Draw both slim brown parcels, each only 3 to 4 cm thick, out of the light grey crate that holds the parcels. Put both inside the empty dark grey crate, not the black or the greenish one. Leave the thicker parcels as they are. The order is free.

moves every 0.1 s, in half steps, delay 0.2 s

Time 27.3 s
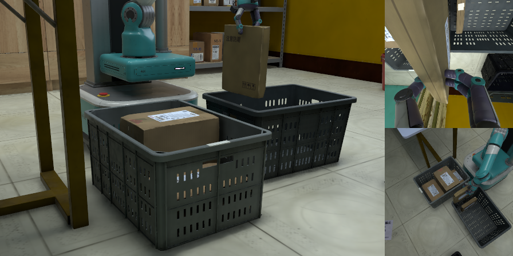C516 R550514592511594466585508552025t500459623i510498613m490498616e485440634

R567500582
R564500576
R556500567500500498500
R547500555
R536498542500500500500
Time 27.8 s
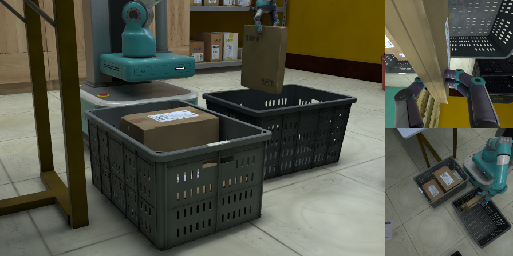C516 R569515614511594467585508551025t500459623i510498613m490498616e498447642

R519498523
hold
R500496500
hold
R500502500
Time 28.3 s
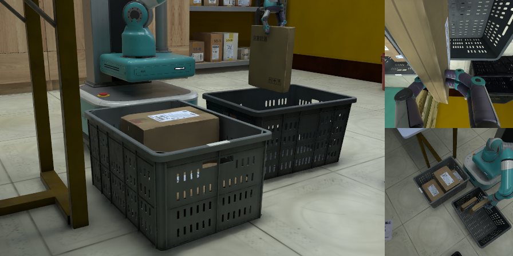C516 R575515621511594467586508551025t500459623i510498613m490498616e504453646

R498526500
R496554498500500498500
R496574498
R498586500502500498500
R498594500
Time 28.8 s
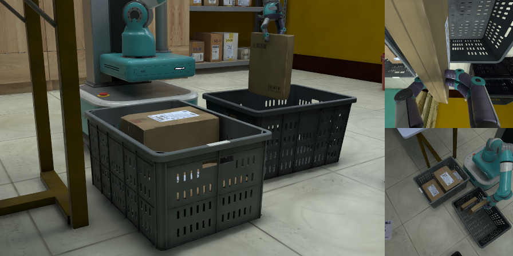C516 R575524621512594467586507551025t500459623i510498613m490498616e504454645

R498596500
R498596502
R498598502
R500596500
R500594500
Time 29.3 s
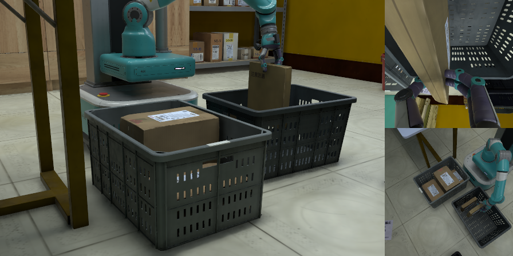C516 R575551621513594468586506551025t500459623i510498613m490498616e511462644

R498588500
R500578502
R500566502
R500552500
R498538500
